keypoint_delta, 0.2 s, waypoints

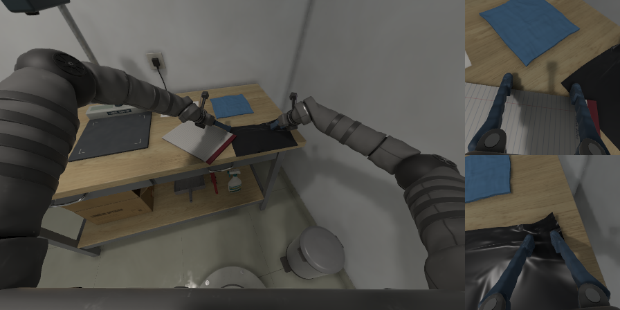R 229 504 651, -14 76 64, 98 0 21, 36. L -77 505 667, 39 71 59, 84 0 -55, 124. Camera 525, 0 74 67, 100 0 0

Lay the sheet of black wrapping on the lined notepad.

R514506511498502497506502499 L481500494499500511483500500
